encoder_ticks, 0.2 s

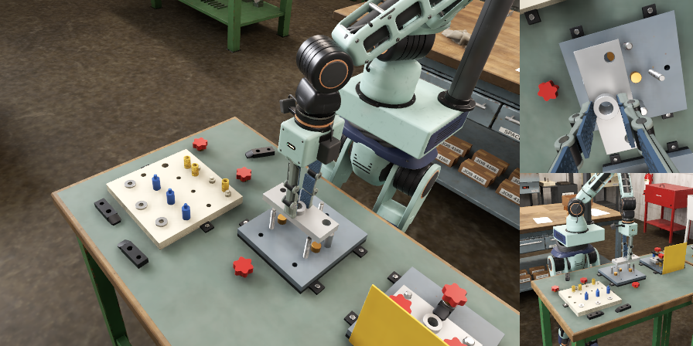R joints -64 39 -65 116 46 54 65, 445 99 1003, 1 0 -100, -100 1 -1, 31. Torso joints 424. Base. Camera 907 434 1543, -55 -53 -65, -73 68 7
1318,2497,1309,3371,2566,2664,2790,31,424,0,0,2048

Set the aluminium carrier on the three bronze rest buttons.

1291,2477,1305,3429,2566,2629,2780,1,424,0,0,2048
